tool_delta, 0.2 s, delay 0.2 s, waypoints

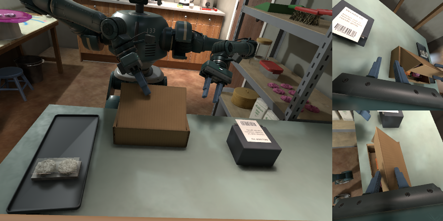R -28 316 589, 54 80 -26, 3 -33 -94, 38. L 195 339 625, -22 60 -77, -93 -37 -2, 34. Base. Camera 463, 6 55 83, 99 -11 0

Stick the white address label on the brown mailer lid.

R492482511488499492501 L513469494483498469500 B500500500
